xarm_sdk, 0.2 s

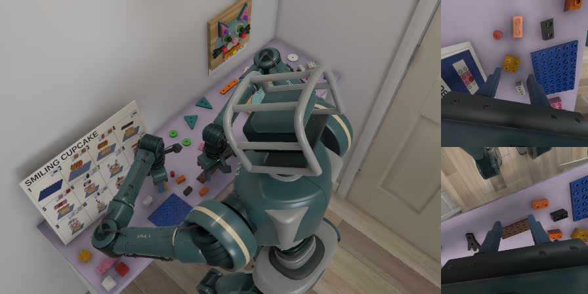R 312 -55 60, 0 0 -100, 13 99 0, 50. L 427 99 57, 0 1 -100, -89 45 1, 50. Base. Camera -244 543 1322, 39 -44 -81, -74 -67 0
right.set_servo_cartesian([311.9, -55.3, 60.2, 179.7, 0.2, 172.3])
right.set_gripper_position(385)
left.set_servo_cartesian([427.3, 99.4, 56.8, 179.6, 0.4, -116.6])
left.set_gripper_position(384)
base.move(0.0, 0.0, 0.0)

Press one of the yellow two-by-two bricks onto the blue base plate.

right.set_servo_cartesian([312.0, -55.0, 60.6, 179.7, 0.2, 172.3])
left.set_servo_cartesian([431.7, 88.8, 49.1, 179.9, 0.3, -120.0])
